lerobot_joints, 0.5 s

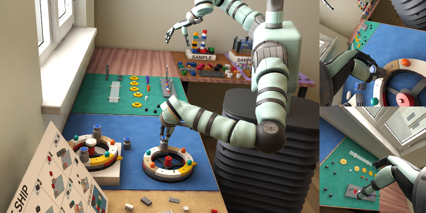R joints 109 65 -75 130 -138 102 -121, 446 -110 1055, 0 0 -100, 100 0 0, 81, tips 13 -10 103, 18 89 104, 3 90 105. L joints -6 63 9 114 117 -79 -40, 363 359 819, 11 -1 -99, -34 94 -5, 15, tips 12 -23 104, 19 -51 105, 3 -52 105. Torso joints 210. Base. Camera 162 1348 1428, 21 -88 -43, -96 -26 8
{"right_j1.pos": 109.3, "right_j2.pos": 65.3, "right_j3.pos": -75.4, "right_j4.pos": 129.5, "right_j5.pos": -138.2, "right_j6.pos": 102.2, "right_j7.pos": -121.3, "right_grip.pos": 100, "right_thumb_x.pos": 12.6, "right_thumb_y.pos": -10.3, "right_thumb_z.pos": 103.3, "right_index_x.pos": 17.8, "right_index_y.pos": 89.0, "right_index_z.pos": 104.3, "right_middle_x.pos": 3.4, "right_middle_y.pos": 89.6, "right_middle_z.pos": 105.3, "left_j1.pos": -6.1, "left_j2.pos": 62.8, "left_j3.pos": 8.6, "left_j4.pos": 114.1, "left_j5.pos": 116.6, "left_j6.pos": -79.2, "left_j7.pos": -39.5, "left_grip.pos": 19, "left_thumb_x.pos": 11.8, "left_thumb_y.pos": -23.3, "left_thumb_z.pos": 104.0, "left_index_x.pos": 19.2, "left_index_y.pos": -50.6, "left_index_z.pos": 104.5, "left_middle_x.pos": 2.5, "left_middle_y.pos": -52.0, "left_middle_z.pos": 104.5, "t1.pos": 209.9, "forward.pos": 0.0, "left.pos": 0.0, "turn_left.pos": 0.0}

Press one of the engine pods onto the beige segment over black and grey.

{"right_j1.pos": 109.6, "right_j2.pos": 65.5, "right_j3.pos": -75.3, "right_j4.pos": 129.8, "right_j5.pos": -138.1, "right_j6.pos": 102.4, "right_j7.pos": -121.2, "right_grip.pos": 100, "right_thumb_x.pos": 12.6, "right_thumb_y.pos": -10.3, "right_thumb_z.pos": 103.3, "right_index_x.pos": 17.8, "right_index_y.pos": 89.0, "right_index_z.pos": 104.3, "right_middle_x.pos": 3.4, "right_middle_y.pos": 89.6, "right_middle_z.pos": 105.3, "left_j1.pos": -6.1, "left_j2.pos": 64.3, "left_j3.pos": 9.0, "left_j4.pos": 115.5, "left_j5.pos": 117.0, "left_j6.pos": -79.0, "left_j7.pos": -37.4, "left_grip.pos": 33, "left_thumb_x.pos": 12.5, "left_thumb_y.pos": -16.5, "left_thumb_z.pos": 104.2, "left_index_x.pos": 19.9, "left_index_y.pos": -58.5, "left_index_z.pos": 105.1, "left_middle_x.pos": 2.6, "left_middle_y.pos": -59.6, "left_middle_z.pos": 105.2, "t1.pos": 209.8, "forward.pos": 0.0, "left.pos": 0.0, "turn_left.pos": 0.0}
